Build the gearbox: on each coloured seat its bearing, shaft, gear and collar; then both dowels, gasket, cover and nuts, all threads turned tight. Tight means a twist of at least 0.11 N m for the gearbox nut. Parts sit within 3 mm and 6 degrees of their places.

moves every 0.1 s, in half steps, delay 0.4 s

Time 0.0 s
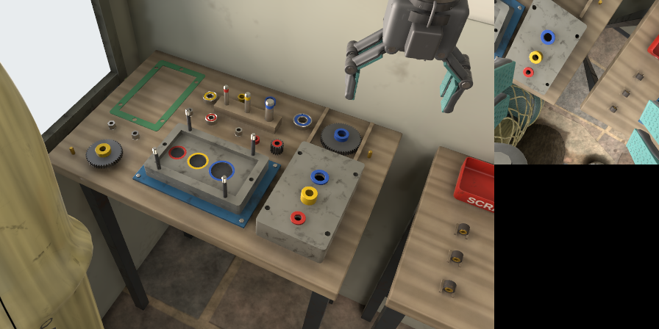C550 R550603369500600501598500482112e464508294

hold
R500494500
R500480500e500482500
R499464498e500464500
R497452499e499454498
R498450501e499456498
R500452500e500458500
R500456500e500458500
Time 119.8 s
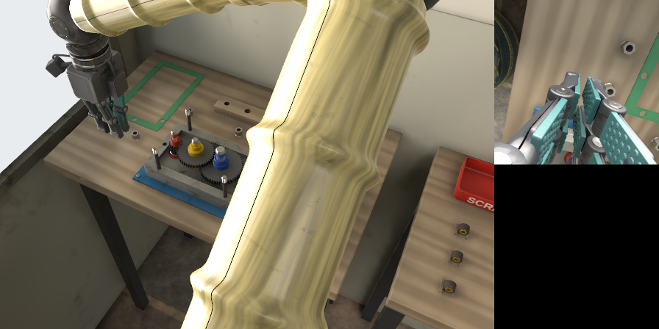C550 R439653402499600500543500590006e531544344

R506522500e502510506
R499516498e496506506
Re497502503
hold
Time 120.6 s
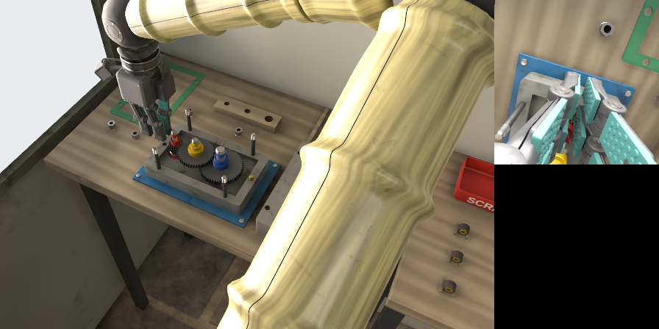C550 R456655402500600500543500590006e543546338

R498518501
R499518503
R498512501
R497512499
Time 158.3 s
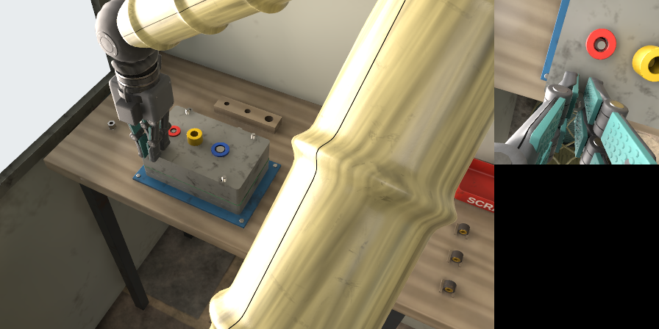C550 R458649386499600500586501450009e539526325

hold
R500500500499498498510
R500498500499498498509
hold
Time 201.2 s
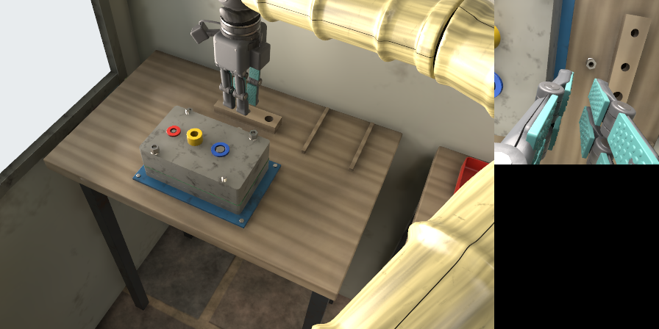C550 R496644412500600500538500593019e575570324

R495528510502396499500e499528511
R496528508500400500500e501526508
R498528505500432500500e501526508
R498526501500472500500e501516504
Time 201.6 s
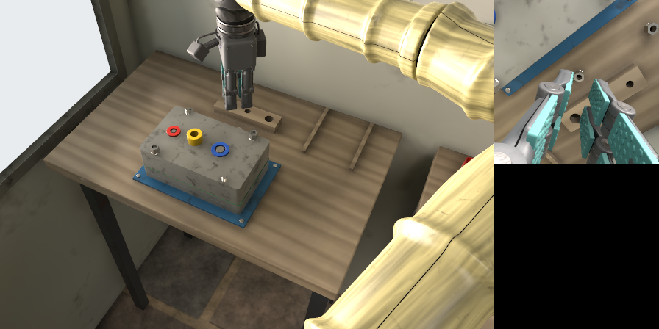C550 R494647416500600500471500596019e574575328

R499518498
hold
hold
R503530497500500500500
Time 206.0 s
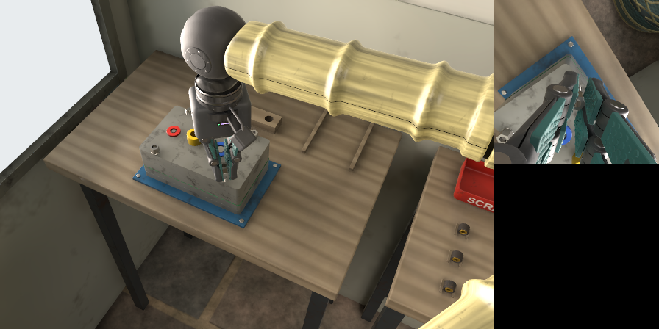C550 R490643370500600500402500478009e591578306

R500510500500460500500e501510502
R500510500500448500500e501508502
R500510500500452500500e501510502
R498506501500508500500e501504502
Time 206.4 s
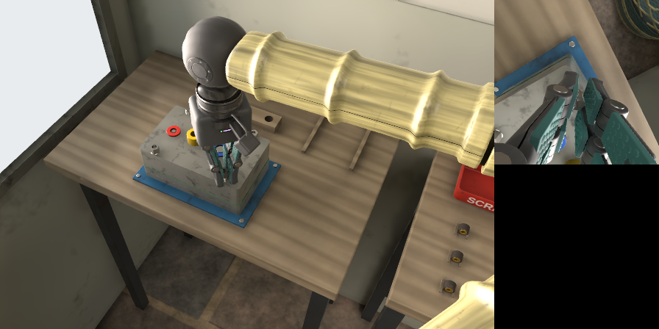C550 R490646370499600500406500465009e591581306

R498504501500570500500e498494501
R498504501500600500500
R498504501500606500500e497490499
R498504501500606500500
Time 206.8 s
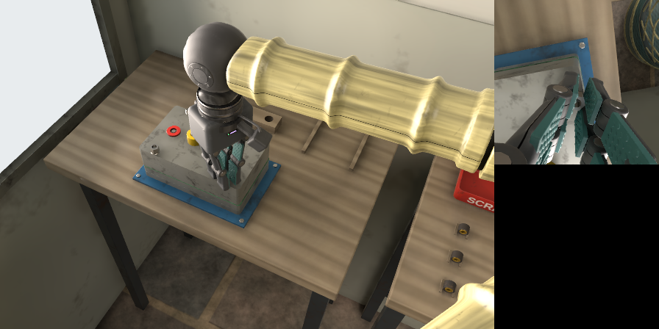C550 R490648370500600500419500441009e591582306

R498504501500608500500e499490498
R498504501500608500500
R498504501500608500500e497488499
R498504501500608500500
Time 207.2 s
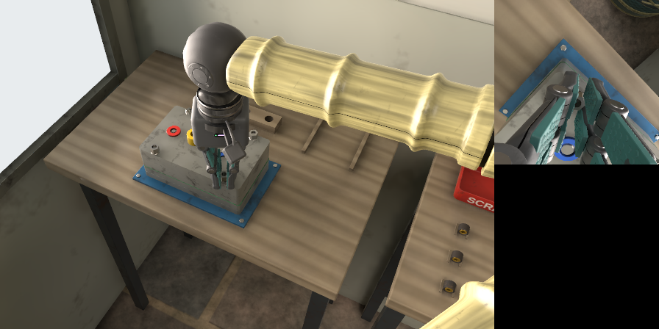C550 R490648370499600500401499517009e591579306

R498504501500606500500e497490499
R498504501500606500500
R498504501500608500500e497488499
R498504501500608500500
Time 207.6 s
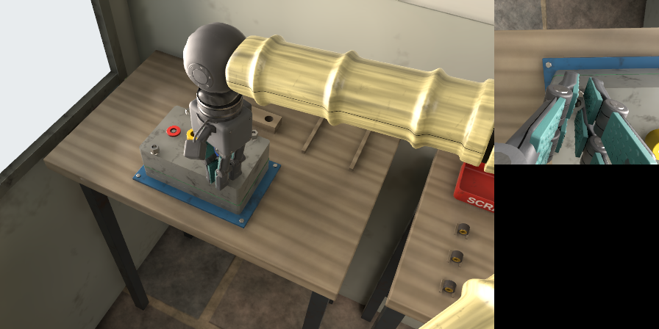C550 R490648370499600500442499582009e590576306

R498504501500608500500e496486499
R498504501500608500500
R498504501500606500500e497488499
R498502501500606500500
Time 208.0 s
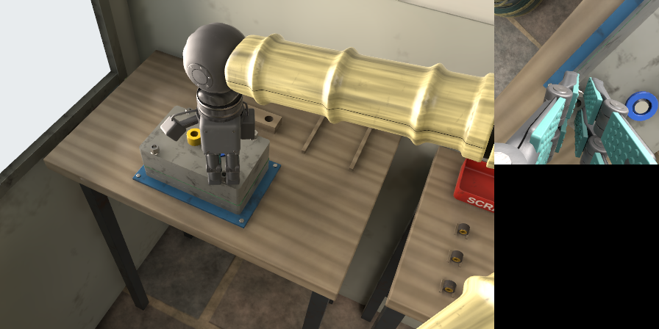C550 R490648370500600500507500600009e590574305

R498502501500608500500e496486499
R498502501500608500500
R498502501500608500500e497482497
R498502501500608500500
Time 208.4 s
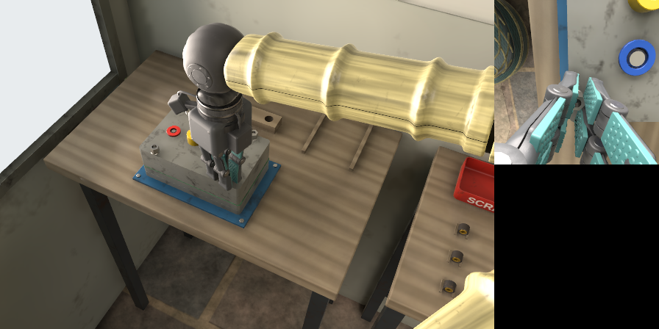C550 R490648370500600500575500567009e589570305

R498502501500606500500e495484498
R498502501500606500500
R500502500500606500500e495482498
R500502500500606500500
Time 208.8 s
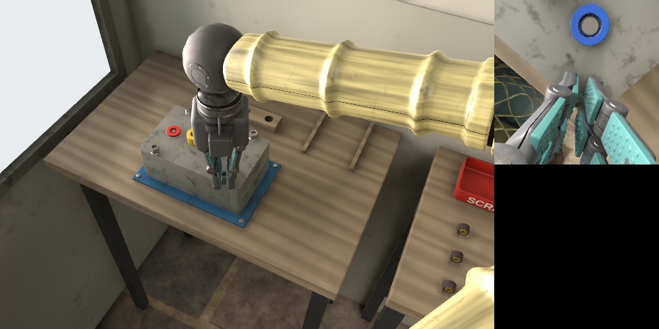C550 R490648370500600500599500484009e587565304

R498502501500604500500e493480498
R498502501500606500500
R498502501500606500500e490478497
R500502500500584500500
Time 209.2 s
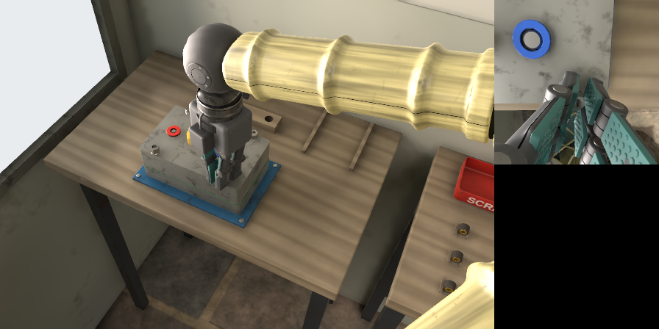C550 R490648370500600500558500419009e586561304

R500502500500544500500
hold
hold
R498502501500500500510
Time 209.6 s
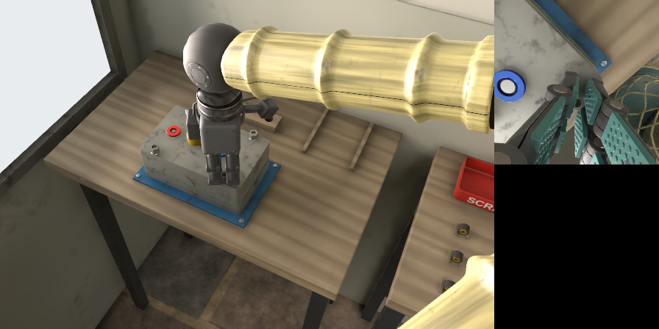C550 R490648370500600500495500400009e584557303

R498502501500500500509
hold
hold
R500498500500494500500
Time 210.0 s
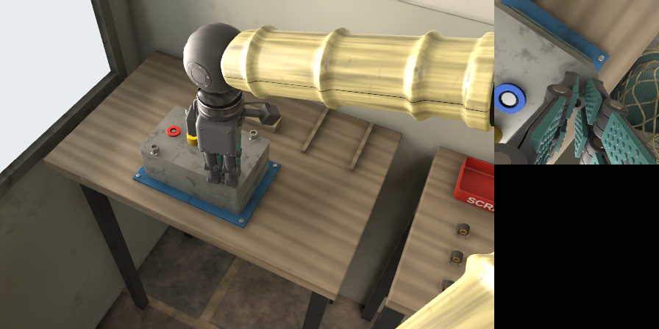C550 R490648370499600500484500401009e583556303

R500500500500460500500e507514502
R500500500500420500500e511524502
R500500500500398500500
R500500500500392500500e511524502
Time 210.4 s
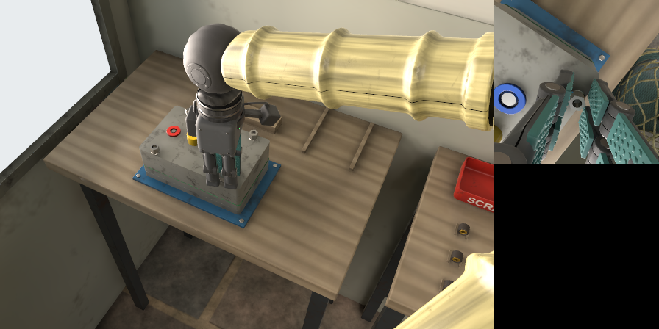C550 R490648370499600500485500401018e583556303

R497500499500394500500
R498500501500394500500e510526503
R500500500500392500500
R500500500500392500500e509524501
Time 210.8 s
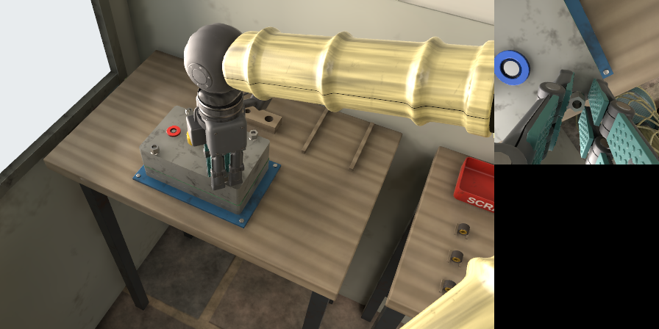C550 R490648370500600500551500414018e585561304

R498498501500394500500
R498500501500394500500e508522504
R500500500500394500500
R499500498500394500500e507520502
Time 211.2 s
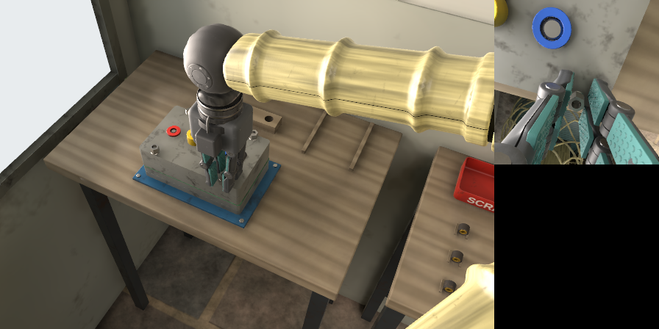C550 R490648370500600500594500467018e587564304

R497500499500394500500
R498500501500396500500e507520502
R500500500500396500500
R500500500500398500500e505518502
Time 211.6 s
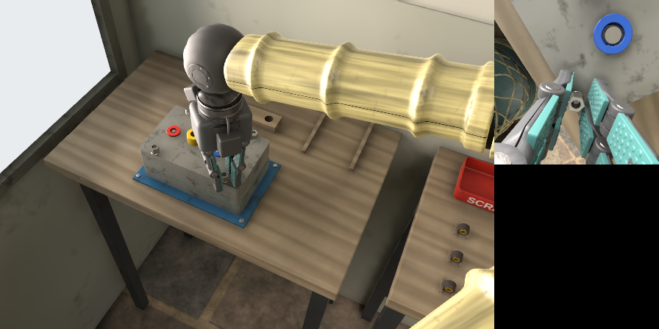C550 R490649370500600500590500543018e588568305

R500500500500398500500
R498500501500398500500e503516503
R498498501500398500500
R499500498500398500500e504518501
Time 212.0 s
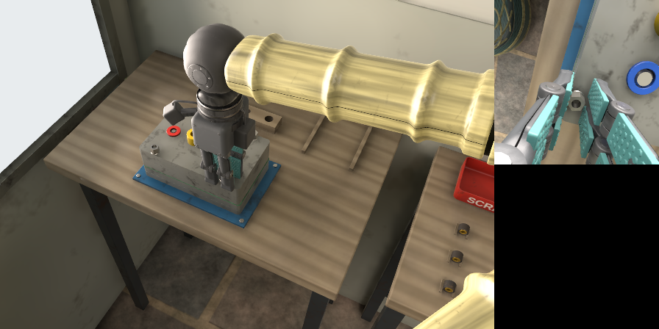C550 R490648370500600500533500594018e589572305

R500500500500398500500
R500500500500398500500e501516504
R498500501500398500500
R497500499500398500500e503516503
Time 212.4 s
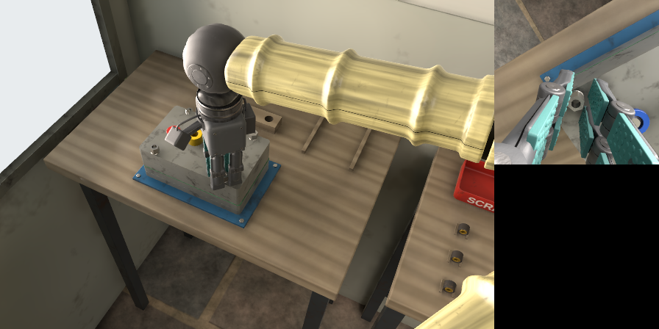C550 R490648370500600500460500591018e590575306

R500500500500398500500
R500500500500398500500e503516501
R498500501500404500482
R498500501500436500500
